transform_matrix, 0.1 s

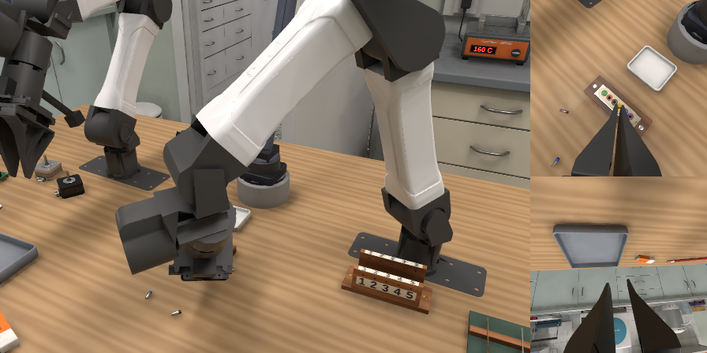R 292 -260 128, 63 21 -75, -35 94 -3, 21. L 204 2 63, -46 -46 -76, -60 79 -12, 4. Camera 640 344 457, -77 -41 -50, -47 88 0
right matrix: -0.691 -0.352 0.631 0.292 -0.284 0.935 0.210 -0.260 -0.664 -0.034 -0.747 0.128; gripper: 0.021
left matrix: -0.657 -0.597 -0.461 0.204 -0.400 0.794 -0.458 0.002 0.639 -0.116 -0.760 0.063; gripper: 0.004

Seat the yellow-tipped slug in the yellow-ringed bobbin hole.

right matrix: -0.691 -0.351 0.632 0.292 -0.283 0.936 0.210 -0.260 -0.665 -0.033 -0.746 0.128
left matrix: -0.626 -0.634 -0.455 0.206 -0.444 0.769 -0.460 0.001 0.641 -0.086 -0.763 0.062; gripper: 0.003
